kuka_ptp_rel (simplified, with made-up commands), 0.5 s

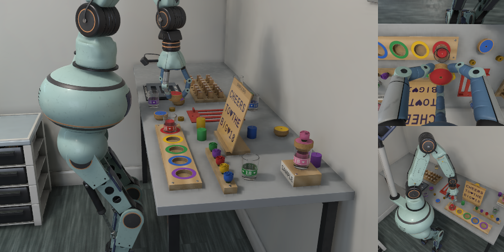R joints 41 14 142 14 20 -114, 216 -197 154, 0 0 -100, 50 87 0, 40, tips 0 -22 144, 19 13 144, -35 18 147. Torso joints 290. Base. Camera 41 -1601 594, 15 92 -37, 99 -16 1

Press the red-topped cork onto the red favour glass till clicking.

PTP_REL {A1 0.05, A2 6.68, A3 1.13, A4 9.07, A5 -7.45, A6 -9.43}
GRIP(25.0)
SET_thumb({thumb_x 0.0, thumb_y -1.0, thumb_z 0.0})
SET_index({index_x 0.4, index_y 2.1, index_z 1.2})
SET_middle({middle_x 0.3, middle_y 1.4, middle_z 0.0})
